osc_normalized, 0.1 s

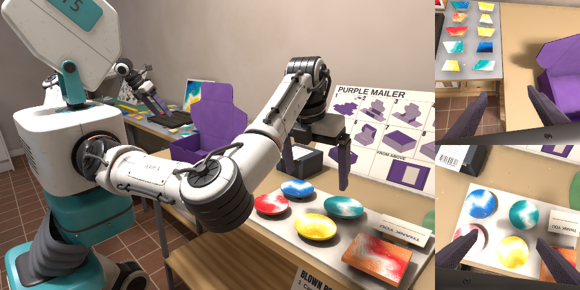R 426 -504 139, 28 3 -96, 7 -100 -1, 122. L 494 286 161, 49 -15 -86, 2 -98 18, 84. Base. Camera -133 -814 460, 60 72 -35, 74 -66 -8

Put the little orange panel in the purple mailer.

[-0.049, -0.178, -0.018, -0.001, 0.033, 0.003, -0.91, 0.000, 0.000, 0.000, 0.000, 0.000, 0.000, -0.31, 0.000, 0.000, 0.000]
